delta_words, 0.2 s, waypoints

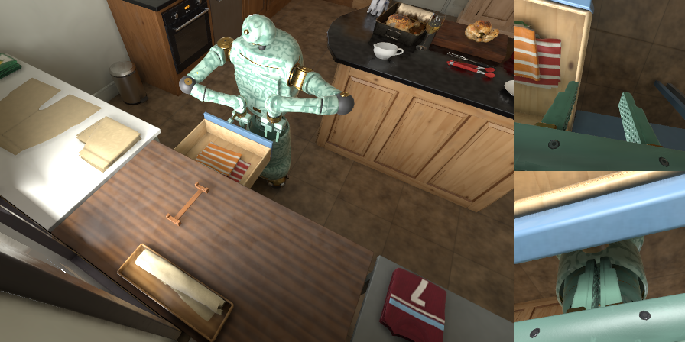R -64 1203 1198, 7 99 11, -86 1 51, 5. L 93 983 912, 0 100 -1, 86 0 -51, 51. Base. Camera 1920, 1 81 58, 100 -2 0

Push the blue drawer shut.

R left 6 near 7 open 3 L right 0 tipaway 0 B500500500
